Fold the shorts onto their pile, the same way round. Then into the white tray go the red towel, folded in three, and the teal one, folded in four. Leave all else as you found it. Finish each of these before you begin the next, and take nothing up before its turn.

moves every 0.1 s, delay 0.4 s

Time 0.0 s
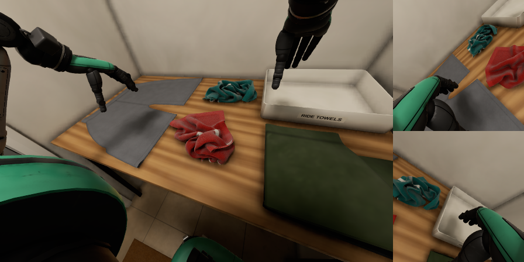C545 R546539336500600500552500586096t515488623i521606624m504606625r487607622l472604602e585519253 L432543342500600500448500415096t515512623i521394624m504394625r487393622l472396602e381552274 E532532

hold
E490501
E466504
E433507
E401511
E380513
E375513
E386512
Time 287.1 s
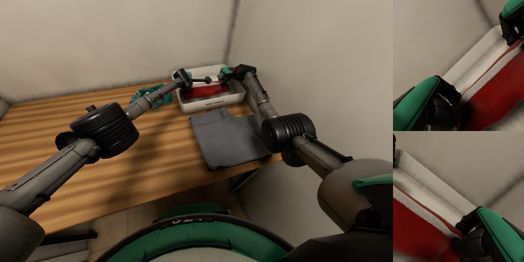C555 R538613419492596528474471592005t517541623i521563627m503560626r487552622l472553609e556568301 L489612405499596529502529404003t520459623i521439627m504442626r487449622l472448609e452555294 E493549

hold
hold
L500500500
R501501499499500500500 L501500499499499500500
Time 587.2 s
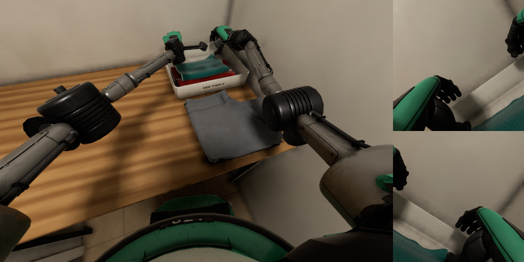C559 R523583429474583550473444579052t515514624i521580625m504580625r487580621l472583609e554557303 L480584415497583556518556419052t515486625i521420625m504420625r488420622l473417609e444550294 E493549

R500487498t500498500i500503500m500503500r500502500l500502500 L501486497t500502500i500498500m500497500r500498500l500498500
R500486497499500500500t500498500r500502500l500502500 L501485497499500500500t500503500i500498500r500498500l500498500
R501485497498500499500t500498500i500502500m500502500r500503500l500502500 L501485496498500499500i500497500m500497500r500497500l500498500
R502485496497499499500t500497500i500503500m500503500r500503500l500503500 L502486495497500499500t500503500i500497500m500497500r500497500l500498500
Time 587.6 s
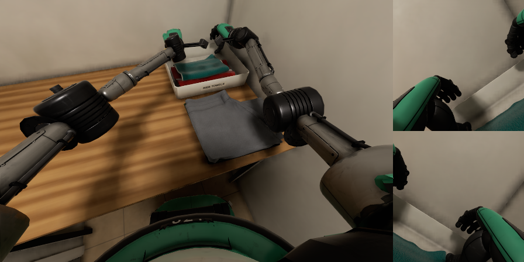C559 R523581429474583550473444579055t515512624i521581625m504582625r487582621l472584609e554558303 L480581415497583556517556419055t515488625i521418625m504419625r488418622l473415609e443549294 E493549

R502485494497499499500i500502500 L502486494496500499500l500498500
R502486493496500498500t500496500i500503500m500504500r500503500l501502499 L502486494495501499500t500504500i500497500m500497500r500497500l500498500
R502487493495500498500m500502500 L502486493495501499500r500497500l501500500
R502485493495499498500t500496500i500504500m500503500r500504500l500503499 L502486493494500499500t500504500i500496500m500497500r500496500l500498499
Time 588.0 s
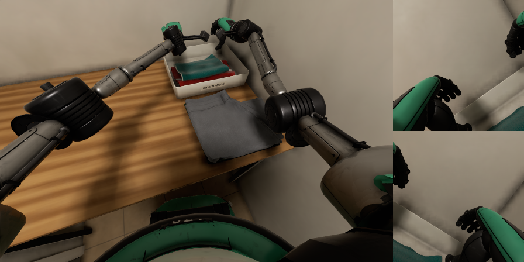C559 R523575428475584549473446580060t515510624i521584625m504584625r487585621l472588609e555558303 L480575413497583555518555418060t515491625i521415625m504415625r488415622l473412609e440548294 E493549

R502486493494499498500l500501500 L503486493494500499500m500497500l500497499
R502486493494500498500t500497500i500503500m500503500r500503500l500502499 L503487493494501499500t500503500i500497500m500497500r500497500
R502487493495500498500t500497500i500502500m500503500r500502500l500502499 L503487493494501499500t500503500i500497500m500497500r500497500l500497499e499489502
R503488493494499498500t500497500i500503500m500503500r500502500l500503499 L502487493494500499500m500497500e500488502
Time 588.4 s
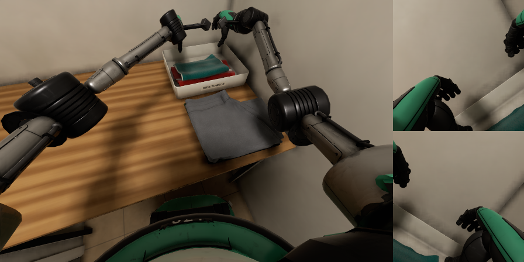C559 R524569425477587544472451582067t515506624i521588625m504588625r487588621l473590609e557557304 L481569411498587550518549415068t515494625i521412626m504412625r488411622l473410609e438546295 E493549

R503486493494499497500t500497500m500503500r500503500l499505498 L502487493494500499500t500503500i500497500m500497500r500497500l500497499
R502487492494500497500i500502500 L503488492493501499500
R502488492493500497500t500498500i500502500m500502500r500503500l499503499 L503487492493501499500t500502500i500498500m500498500r500498500
R502489493493499498500 L503488493493500499500
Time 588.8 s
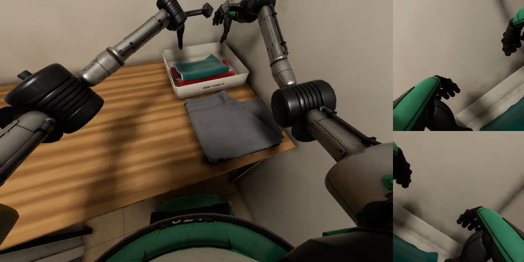C559 R525564422479591536470459586074t515502624i521592626m504591625r487592621l473591609e558554305 L482564407500591541518541410075t515498625i521408626m504408625r487407622l473406608e438542296 E493549

R502489494494499498500m500502500l500503499 L502491494494500499500t500501500i500499500r500499500l500499499
R501493495496499498500i500501500 L502493495495500499500
R501495497497500499500 L501495497496500499500
R500497498498500499500 L501497498l499497499
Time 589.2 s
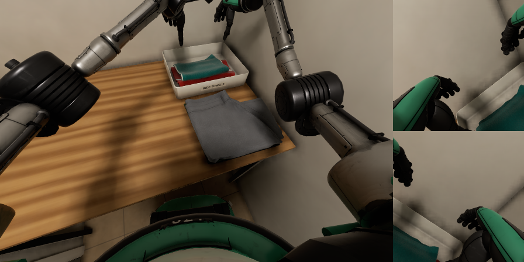C559 R526559418483595527468469589081t515499624i521594626m504594625r487595621l473594607e558549306 L483559404501595532518532407081t515501625i521405626m504405625r487405622l473404607e439538296 E493549

R500498499
hold
hold
R501502498m500499500r500499500 L500501499i500499500r500501500l500501500
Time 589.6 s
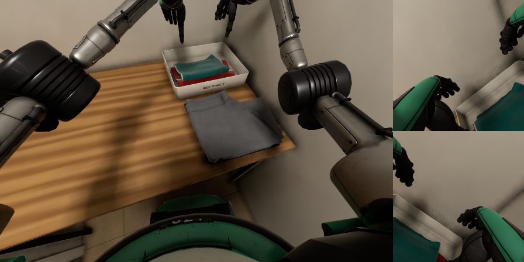C559 R527556416484597520466476591083t514498624i521596626m504596625r487596621l473596606e558545308 L484556402503597525518524405083t515502625i521404626m504405625r487404622l473406607e441535297 E493549

R502504497499500500500t501506500i500498500m500498500r500497500l500498501 L500504497499500500500t500495501i500502500m501502500r500503500l500502501
R502507495t501502500m500497500 L501507494498501500500t500499500i500502500r500501500l500501500
R503509493498500499500t500505500i500497500r500496500l500497501 L502510492498501500500t500495500r500504500l500503501
R504513491497500499500t501517500i499490500m500494500l500498501 L503512491498500500500t501482500i500508501m500505500
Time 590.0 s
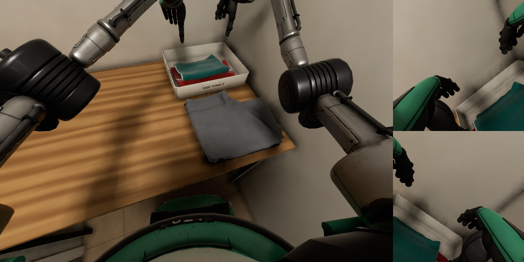C559 R527556416485597520466476591083t514498624i521596626m504596625r487596621l473596606e558544308 L484556402503597525518524405083t515502625i521404626m504405625r487404622l472403606e441535297 E493549

R504513490497500499500t500503500i500496500r500496500l500497501 L503514490497500499500t500499500i500504500r500504500l500502501
R504515490497500499500t500501500m500498500 L503515490497500499500t500501499m500504500r500503500
R504515490497500499500t500504499i500497500m500496500r500496500l500496501 L503515490497500500500t500503499i500501499m500504500r500504500l499501500
R504515491497499499500t500499500i500498500m500498501 L503514491497501500500i500503500
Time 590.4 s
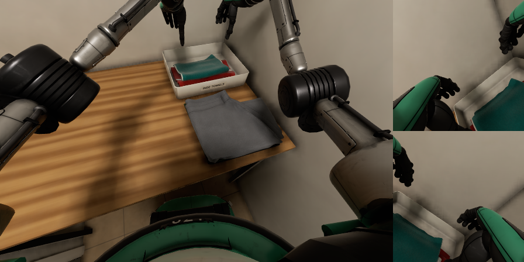C559 R528559414486597518466478591077t515502624i521594626m504594625r487593621l473594608e559547307 L485559399503597523517522404078t515499625i521406626m504406625r487406622l473407608e439537297 E493549

R504515491498499499500t500503500i500498500m500498500r500496500l500497500 L502515491497501499500t500492500i500504500m500503500r500504500l500502500
R503515491498500499500t500498500i500498500m500497500 L502515491497500499500t501480499i500510500m500506500
R503516491497500499500t500501500l500498500 L502516491497500500500t500498500i500504500m500503500r500503500l500503500
R503516492497500499500t500502500i500499500m500499500r500498500 L503516492497500500500t500498500i500503500m500503500l500502500e497505499
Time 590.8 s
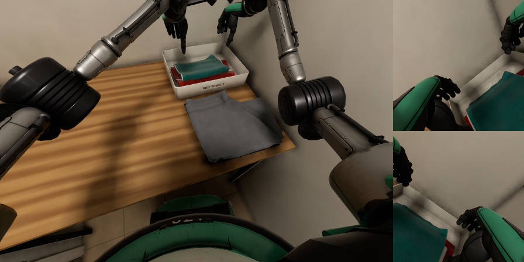C559 R530565409487598514466483592064t515510625i521588626m504589625r487589621l473590609e562553305 L486565395504598519517518403068t515494624i521411626m504412625r487411622l473411609e438541296 E493549

R503516492497500499500t500510500i500496500m500498500r500497500l500498500 L503516492497500499500t499507500r500503500l500502500
R502517492t499500500i500500499m499500500l500498500 L503516493l500501500
R502515493498500499500t500507499i500495500m500496500r500498500l500498500 L502516493498500500500t500502500m500501500r500502500l500502500
R502515494498500499500t500497500i500498500m500497500 L502515493497500500500
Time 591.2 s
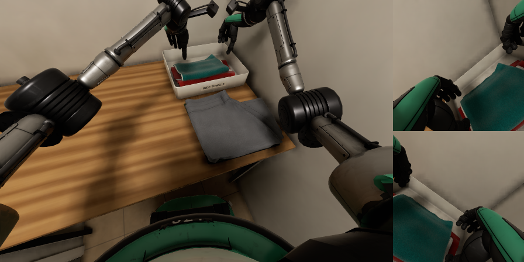C559 R531572405489599510465486593059t515511625i521585626m504585625r487585621l473587609e564558302 L487572391504599514517514402048t516481624i521419626m504417625r488415622l473413609e436545295 E493549

R502512495498499499500r500499500l500499500 L502513494r500501500
R502510495m500499500 L502509496i500501500
R501506497499500500500 L501506498499500500500
R500503498 L500503498
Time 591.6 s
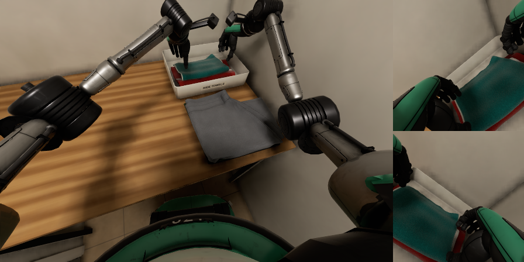C559 R532579402490599507465490593053t515515624i521583625m504583625r487582621l473584609e565562300 L488579388505599511517510402054t515487624i521419626m504419625r488418622l473416609e435548294 E493549

L500501499
R500500500
hold
hold
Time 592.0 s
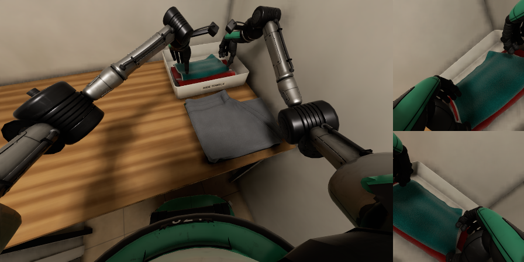C559 R533583400491599505464492593052t515513625i521581625m504581625r487581621l473583609e566564299 L489583386505599509517508402053t515487624i521420626m504419625r488419622l473417609e435550293 E493549

R500500499 L500500499
R500501499 L500501499
R500503499 L500503499
R500504499500500499500 L501504499
R500504499 L501504498
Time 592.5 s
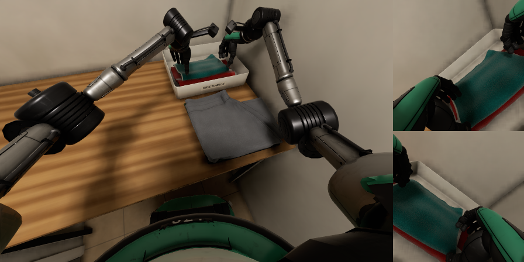C559 R533584400491599504464493593052t515513625i521581625m504581625r487581621l473583609e566564299 L489584386505600508517507402053t515487624i521420626m504419625r488419622l473417609e435550293 E493549

R500504499 L501504498500501499500
R500505499 L500505499
R500506499 L500505499500500500500
R500506499 L500506499
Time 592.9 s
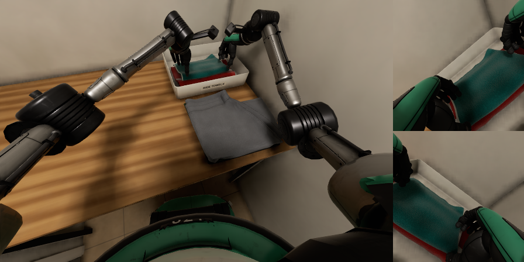C559 R533585400491600504464493593052t515513625i521581625m504581625r487581621l473583609e566565298 L489585385505600508517507402053t515487624i521420626m504419625r488419622l473417609e435551293 E493549

R500505499 L501506500
R500505500 L500505500
R500504500 L500504500
R500503500 L500503500
